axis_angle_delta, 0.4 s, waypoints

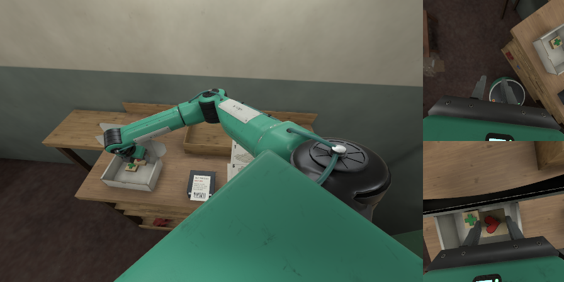R 645 -74 108, 18 -20 -96, -75 -66 0, 55. L 502 335 301, 21 -1 -98, -2 -100 0, 34. Base. Head -41 50. Camera 114 -49 746, 48 -42 -77, -66 -75 0

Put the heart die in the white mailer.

right position: 0.1 -0.4 -8.2; rotation: 0.06 0.99 -0.14 0.8; gripper: 6.7
left position: 0.0 0.0 0.0
base: 0.0 0.0 0.0
head: 0.1 0.0
